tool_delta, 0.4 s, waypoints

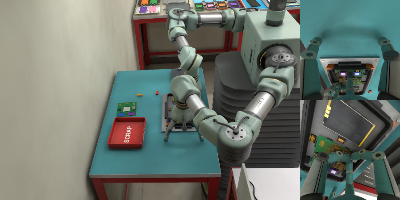R 115 800 941, 0 100 0, 100 0 -6, 5, tips 0 -8 130, 11 5 132, -11 5 132. L 68 800 795, -1 100 6, -90 2 -44, 142, tips 0 82 147, 71 -41 147, -71 -41 147. Base. Camera 825, -5 62 78, 100 9 0

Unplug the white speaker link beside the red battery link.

R500498498500500501499t500497502i498501500m503501500 L503501510497507499492t500501500i500500500m524514507 B500500500
